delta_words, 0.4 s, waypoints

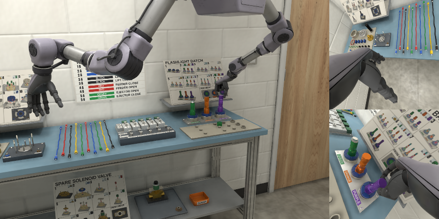R 345 393 1633, 1 100 -1, -76 1 65, 13, tips 15 27 124, 22 65 125, 5 44 63, -12 42 56, -28 40 51. L -431 262 963, 32 93 -19, 78 -37 -51, 96, tips 15 12 123, 26 -105 124, 5 -106 125, -16 -106 122, -40 -102 103. Base. Camera 1402, -1 28 96, 100 3 0

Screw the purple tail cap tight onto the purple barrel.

R down 1 near 2 tipaway 1 cw 32 close 13t502510498i499490497m500500500r500500500l500499501 L right 0 tipaway 0 B500500500
